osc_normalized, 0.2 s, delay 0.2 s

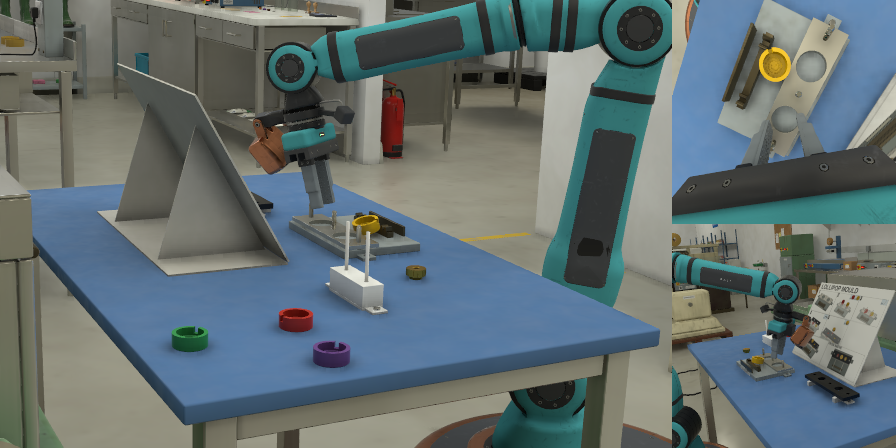R 416 -179 62, -17 19 -97, 73 68 0, 34. Camera 1091 1527 476, -37 -90 -24, -93 37 3

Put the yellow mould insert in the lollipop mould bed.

[-0.019, 0.019, 0.053, -0.025, -0.022, 0.078, 0.00]
